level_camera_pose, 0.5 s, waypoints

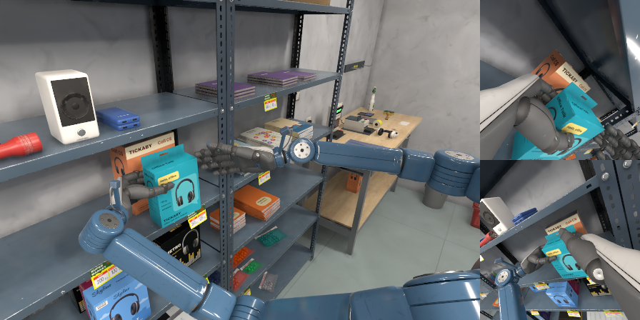R -62 435 777, -68 42 -60, -68 -6 73, 43, tips 79 147 105, 38 204 137, 5 220 142, -25 205 138, -57 175 121. L -256 468 832, 67 11 74, 74 1 -67, 69, tips 21 -18 177, 29 -108 178, 5 -108 178, -18 -108 172, -39 -108 155. Camera 1776, 1 42 91, 100 -1 0
R484609444432542440432494573043t500500500i500500500m500500500r500500500l500500500 L436617458567511574574501433069t500500500i500500500m500500500r500500500l500500500

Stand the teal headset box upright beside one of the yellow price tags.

R484606443433542439431494572041m503496505r500500501 L436614458567511574574501433054t500477497i501512499m501506499r500502500l501502500
